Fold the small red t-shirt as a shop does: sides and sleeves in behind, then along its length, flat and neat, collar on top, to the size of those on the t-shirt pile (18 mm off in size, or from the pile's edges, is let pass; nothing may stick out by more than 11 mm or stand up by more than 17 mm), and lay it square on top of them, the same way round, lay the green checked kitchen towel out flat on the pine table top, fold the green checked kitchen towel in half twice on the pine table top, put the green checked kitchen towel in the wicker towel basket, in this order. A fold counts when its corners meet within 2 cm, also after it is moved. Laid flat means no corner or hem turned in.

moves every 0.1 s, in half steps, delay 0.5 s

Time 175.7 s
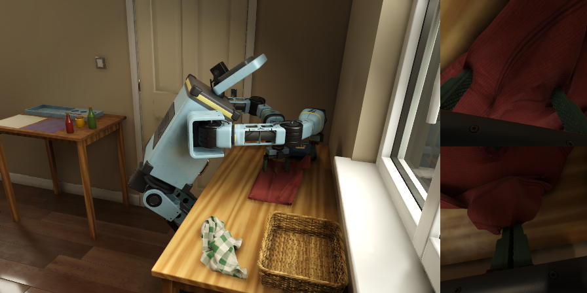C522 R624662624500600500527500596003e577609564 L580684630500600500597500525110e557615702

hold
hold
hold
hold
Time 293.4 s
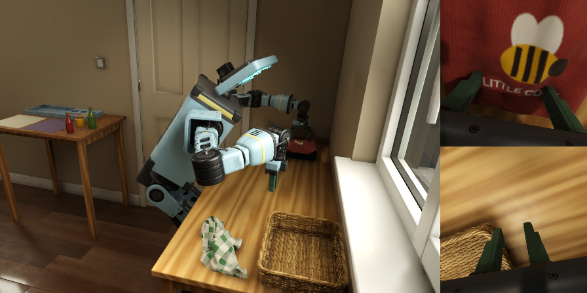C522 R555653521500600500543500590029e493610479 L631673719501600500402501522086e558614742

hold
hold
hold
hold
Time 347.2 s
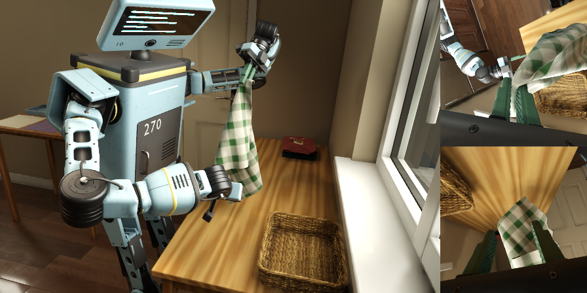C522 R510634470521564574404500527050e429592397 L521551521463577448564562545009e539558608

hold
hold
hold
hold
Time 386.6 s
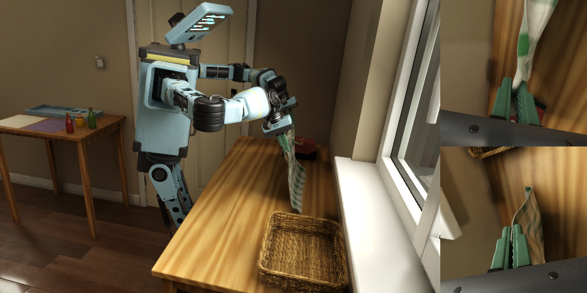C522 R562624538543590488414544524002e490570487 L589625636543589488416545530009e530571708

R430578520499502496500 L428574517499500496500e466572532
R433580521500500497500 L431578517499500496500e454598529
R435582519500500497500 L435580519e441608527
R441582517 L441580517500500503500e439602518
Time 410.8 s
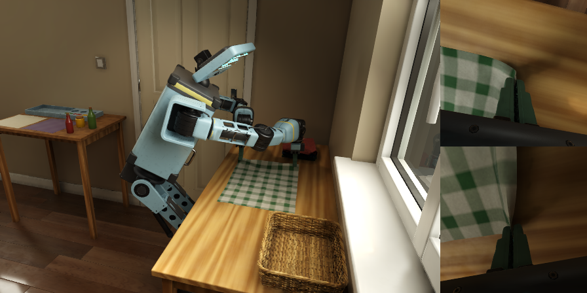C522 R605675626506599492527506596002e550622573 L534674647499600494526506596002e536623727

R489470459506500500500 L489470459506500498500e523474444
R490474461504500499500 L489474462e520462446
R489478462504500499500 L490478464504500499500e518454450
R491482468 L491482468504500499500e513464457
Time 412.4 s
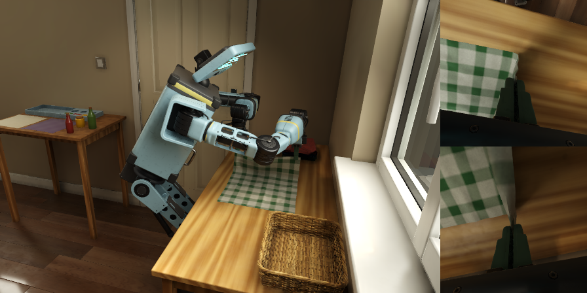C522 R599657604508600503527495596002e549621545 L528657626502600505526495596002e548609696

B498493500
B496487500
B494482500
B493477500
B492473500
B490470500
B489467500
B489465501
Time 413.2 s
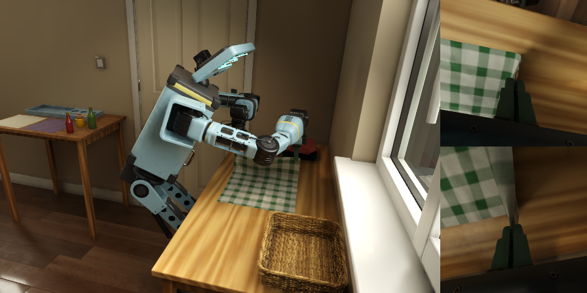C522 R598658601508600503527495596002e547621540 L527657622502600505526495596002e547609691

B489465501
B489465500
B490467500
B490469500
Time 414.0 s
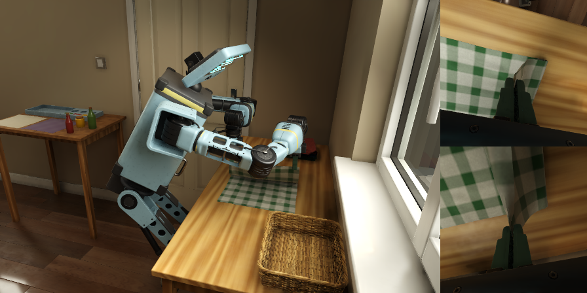C522 R589657570508600503527495596002e539621511 L518657592502600505526495596002e539609662

B497490500
hold
hold
hold
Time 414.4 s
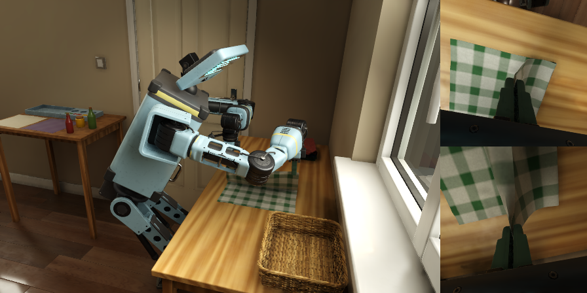C522 R586657559508600503527495596002e536621499 L515657580502600505526494596002e536609651

hold
hold
hold
hold
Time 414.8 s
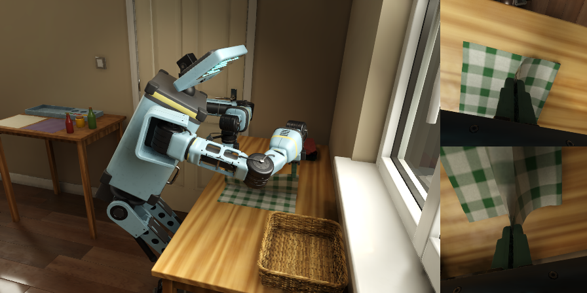C522 R585657556508600503527495596002e535621497 L514657578502600505526495596002e535609648

hold
hold
hold
hold
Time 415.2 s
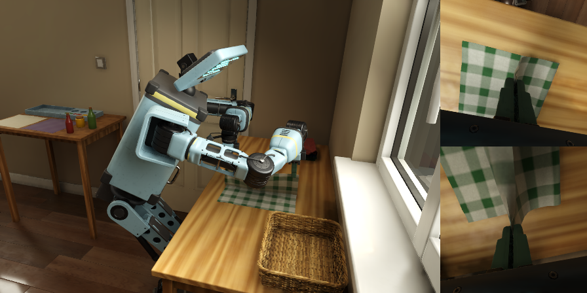C522 R585657557508600503527495596002e535621497 L514657578502600505526495596002e535609649

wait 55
R499510493503500500500 L498508494503500500500
R497518487506500500500 L494518487504500499500
R496524480507500502500 L493524480506502498500
R495528478508500503500 L492528478506502498500
R495530478507500502500 L492528478506500498500
R495530478508500501500 L492528478506500498500
R495528478507500499500 L493528480506500498500
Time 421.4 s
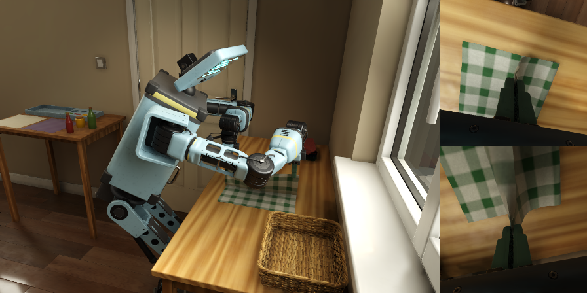C522 R585659556508600504526494596002e534623495 L514658577501600506526493596002e535610646

R496526480507500499500 L494526481506500498500
R497526481507500499500 L494524481504500499500
R494526481506500498500 L494526481506500500500
R494526481506500498500 L494526481506500498500
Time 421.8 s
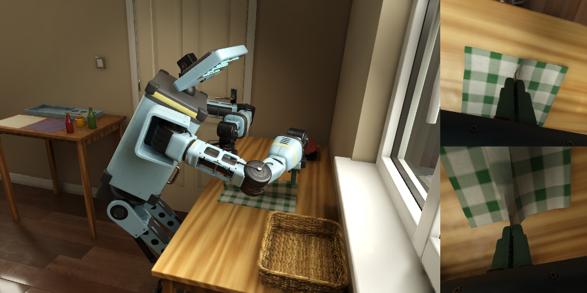C522 R584666550507599510527488596002e531627488 L512665572503599512526488596002e535612638

R496524483506500498500 L496524483506500498500
R497524484504500499500 L496522483504500499500
R497522484504500499500 L497522484504500499500
R495522485507500499500 L495522485504500499500
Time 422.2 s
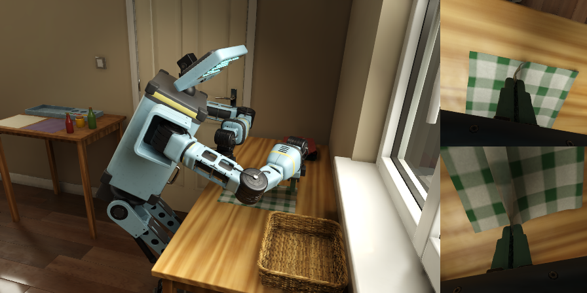C522 R583671546507599515526484595002e527631483 L511670568504599515526484595002e534615631

R495522485 L495522485504500499500
R497520487504500499500 L497520487504500499500
R497518490 L497518490503502497500
R498516491503500500500 L498516491
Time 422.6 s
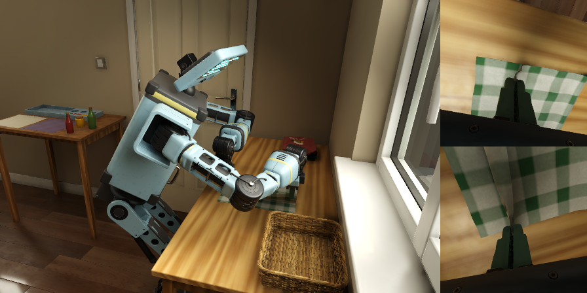C522 R582677542509598519526479594002e524634478 L510676564505598520526479594002e532617625

R498514491503500500500 L498514491503500500500
R498512491 L498512491
R499512493502500499500 L498510491
R499510496 L498510494502500499500
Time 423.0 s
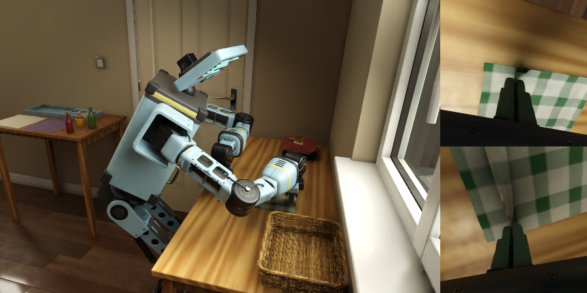C522 R581681539510597522526476594002e520637475 L509681561507597523526476594002e531620620

R499508496502500499500e496496493 L499508496
hold
hold
hold
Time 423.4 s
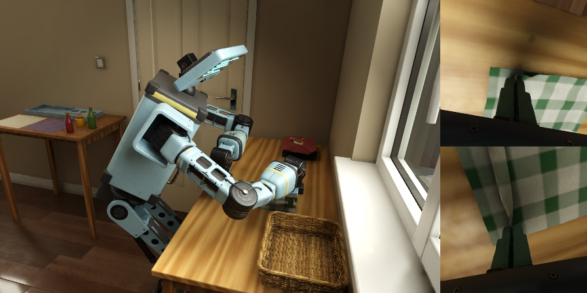C522 R580684538510597523526475593002e519638474 L509683559506597524526475593002e530621617

hold
hold
hold
R498500501 L500500503
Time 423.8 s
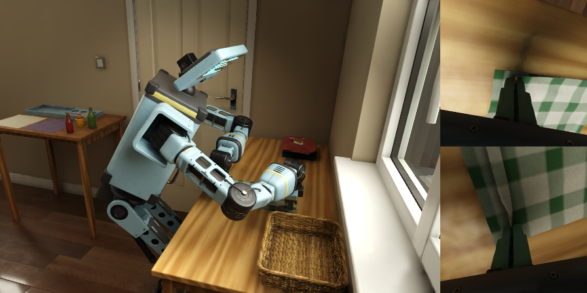C522 R580685537511597524526474593002e518637473 L508685558507597525526474593002e529621616

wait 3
R500500497496500501510 L500500497496500501510
R499500496491500502516 L498500494491500502516
R499498496490500503500 L498500494490500503500
R499498493488500505500 L499500493490500503500
R499500490489500502500 L498500491490500503500
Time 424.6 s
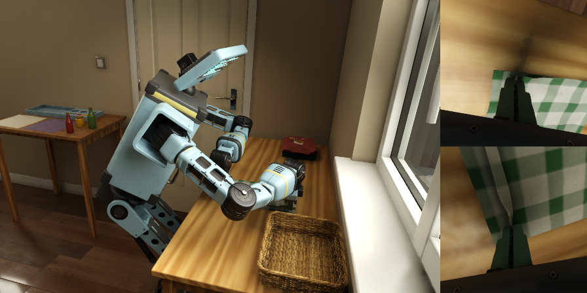C522 R580685537511597524526474593002e518638473 L508685559507597525526474593002e529621617

R497502490490500501500 L497500490489500502500
R497500490491500502500 L495500488489500502500e504498507
R497500490491500502500 L497502490491500502500
R497502487491500502500 L498502489493500504500
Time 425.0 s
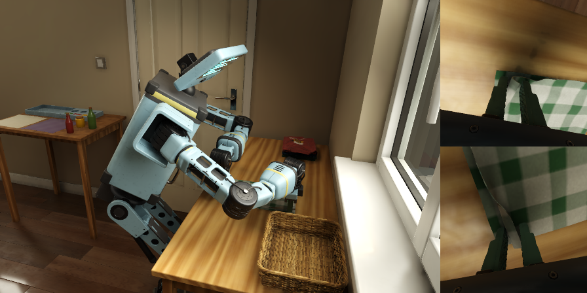C522 R580685536508598518526481595018e520636475 L508685558505598519526480594018e530622620

R497500487491500502500 L497500487493500504500
R497500487493500504500 L495500485491500502500
R495500485493500504500 L495500485493500501500
R496500483493500501500 L496500483493500501500
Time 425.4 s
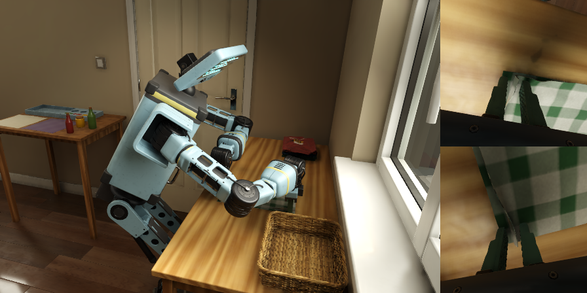C522 R579685534507599510526488596018e521636475 L507685555503599511527489596018e530623621

R496500483493500501500 L496500483494500502500
R495500485494500502500 L495500485494500502500
R498500489496500501503 L495500488496500501503
R498496491 L498496491
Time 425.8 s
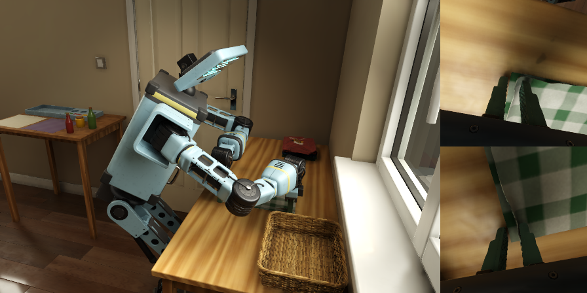C522 R578686531505600504527495596018e522635475 L506685552501600505527495596018e530624622

R498490494500500500504 L499490493
R499484496 L499484496
R499480496500500500503 L499480498500500500506
R501474502 L500476503
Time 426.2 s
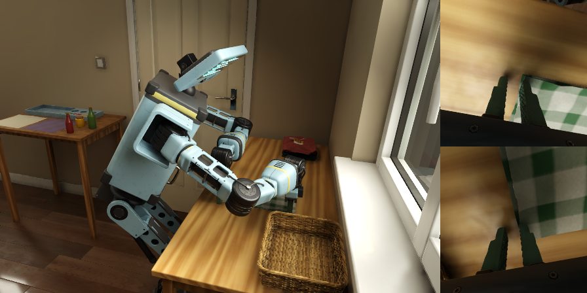C522 R577686527503600499527500596020e521634474 L505685549500600500527500596021e530625621

R501472507500500500503 L502472506500500500503
R502470511 L503468510
R505468515500500500504 L505468515500500500504
R505470515 L505472515
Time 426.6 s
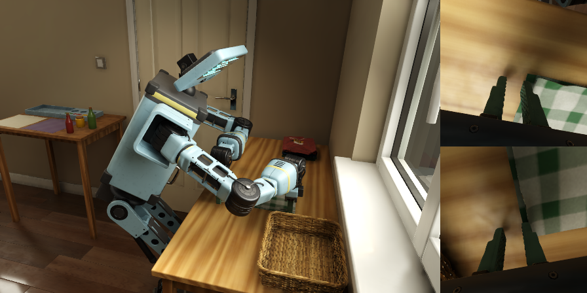C522 R577682526504600499527500596027e521633473 L505682548500600500527500596027e530624620

R502478511 L503478513
R502488506 L501486507
R501496502
hold
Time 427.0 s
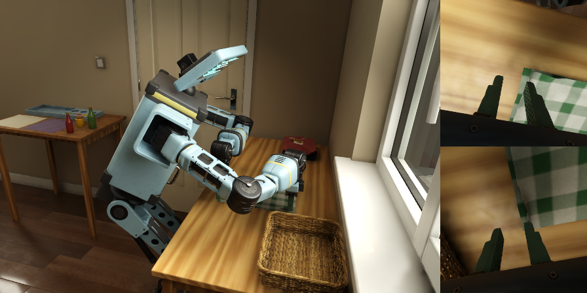C522 R577676528504600499527500596034e523631474 L506676549500600500527500596034e531621622

hold
R503506510500500503490 L502508509500500500490
R507512520500500503480 L506514519500500500480
R508518528500500503500e511500522 L508518528
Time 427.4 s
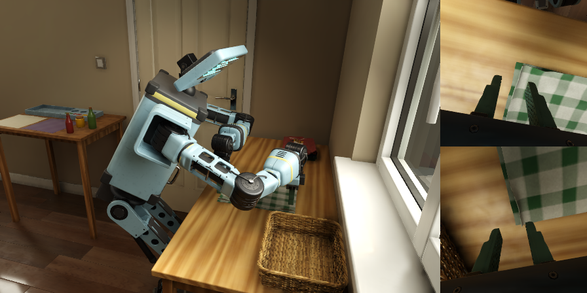C522 R578672530504600499527500596034e525629476 L506671552500600500527500596034e532619624

R509522529501500504493 L508520530500500500493
R508522525 L507522526e502502527
R507522520501500502500 L504522520
R505522515 L505520515
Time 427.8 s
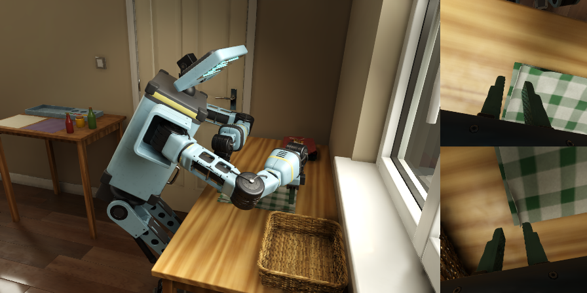C522 R579674532502600499527500596014e526630478 L507673553500600500527500596014e532620626

R502522509500500500495 L502522509500500500495
R502520506 L500522506
R502520506 L501520504
R501518504 L503516503
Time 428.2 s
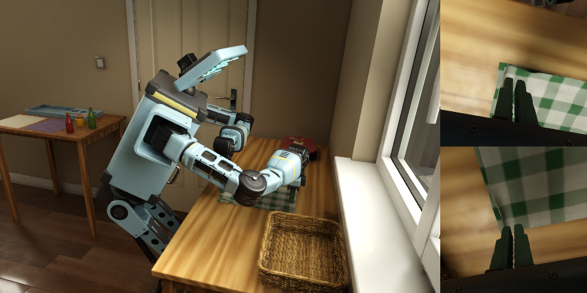C522 R581678537500600500527500596005e528631483 L508678559500600500527500596005e533621632

R500514500 L501514502
R498510494 L499510496
R498506489 L497506490
R497502484 L494502484
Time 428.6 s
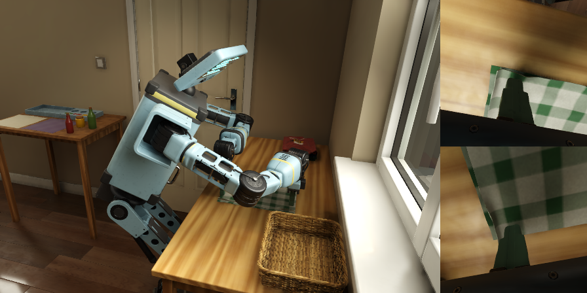C522 R581683539500600500527500596000e528633485 L509682561500600500527500596000e532624634

R496500483 L496500483
R496500483 L496500483
R496500483 L496500483
R497500487 L495500485
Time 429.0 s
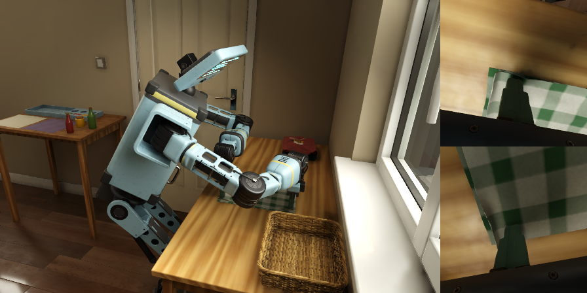C522 R581686538500600500527500596000e527634485 L509685560501600500527500596000e531625633

R498500491 L498502491
R499504496 L499504496
R499506498 L499506498
R500508500 L500506500
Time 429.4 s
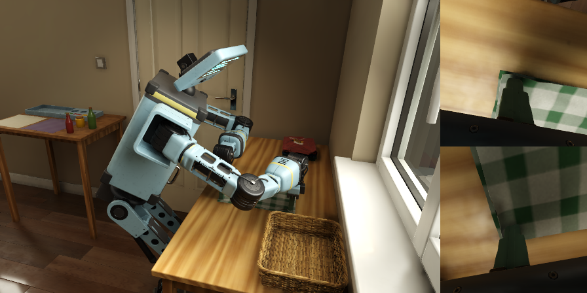C522 R580686534500600500527500596000e525634481 L507685556500600500527500596000e531626629

R500508500 L500506500
L500508500
hold
hold
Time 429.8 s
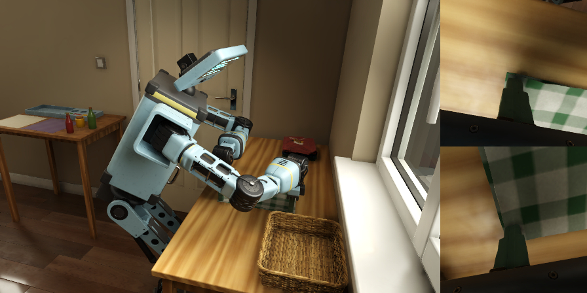C522 R580687533500600500527500596000e525634480 L507686555500600500527500596000e530626628

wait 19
L500506500
R500502500 L500504500
R500498500 L500498500
R500490500 L500492500
R500482500500500500510 L500486500500500500510
R499478498 L499478498
R499476496500500500520 L497474497500500500520
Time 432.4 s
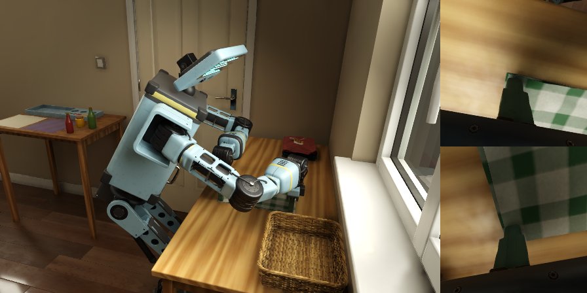C522 R580687533500600500527500596000e525634481 L507686555501600500527500596000e530626628

R499472493 L498472494
R498470494500500500510 L499470493501500502510e505480490
R498472494 L499472493e505480490
R499478493 L499478493
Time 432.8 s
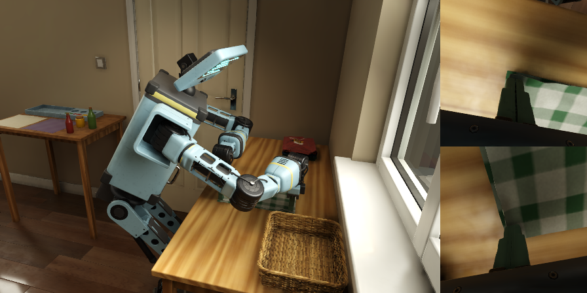C522 R580683533500600500527500596010e525633480 L507683555500600500527500596010e531625627

R499488496 L499488496
R499496498 L500496500
hold
hold
